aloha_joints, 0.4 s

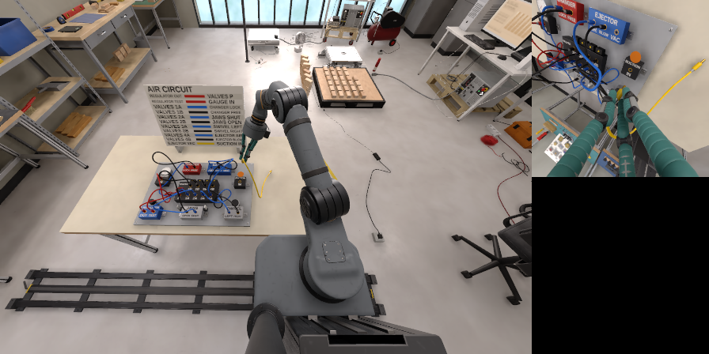R joints -4 -16 58 70 7 78 101, 569 277 217, -30 36 -89, 82 -38 -43, 15. Torso joints 922. Base. Head 0 57. Camera 10 169 911, 54 0 -84, 0 -100 0
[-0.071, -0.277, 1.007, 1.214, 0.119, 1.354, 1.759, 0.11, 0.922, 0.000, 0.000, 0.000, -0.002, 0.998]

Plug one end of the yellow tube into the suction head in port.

[-0.138, -0.198, 1.179, 0.991, 0.091, 1.580, 1.896, 0.00, 0.922, 0.000, 0.000, 0.000, -0.002, 0.998]
